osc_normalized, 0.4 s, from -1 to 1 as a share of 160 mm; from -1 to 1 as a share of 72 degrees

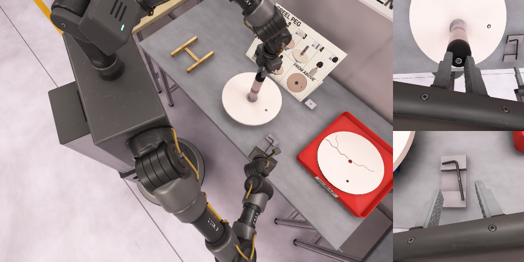R 499 -281 83, 62 31 -72, 45 -89 0, 50. L 580 4 286, 0 0 -100, 0 -100 0, 20. Base. Camera 124 -399 1086, 11 33 -94, 91 -41 -3

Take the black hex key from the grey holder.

[0.009, 0.005, -0.013, -0.006, 0.008, 0.000, 0.52, 0.002, -0.001, 0.023, 0.000, 0.000, 0.000, 0.46, 0.000, 0.000, 0.000]
